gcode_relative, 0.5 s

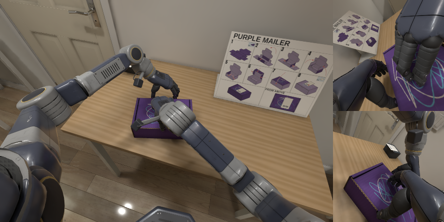R 461 124 874, 15 9 -98, 86 49 17, 83, tips 14 -2 125, 21 96 126, 4 96 125, -13 97 122, -28 97 106. L 584 129 850, 0 0 -100, -24 97 0, 76, tips 15 -1 125, 21 -92 125, 4 -92 125, -12 -93 121, -28 -94 107. Base. Head 12 52. Camera 108 17 1385, 60 13 -79, 21 -98 0

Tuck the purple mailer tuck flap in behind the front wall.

T1 G91 G1 X-0.8 Y0.1 Z2.6 A0.0 B0.0 C0.0 S78.6
T1 M100 (thumb) 1.8 -1.4 -1.0
T2 G91 G1 X0.0 Y0.0 Z0.0 A0.0 B0.0 C0.0 S76.5
T2 M100 (thumb) 0.4 -0.5 -1.2
T2 M100 (index) 0.6 -1.5 1.2
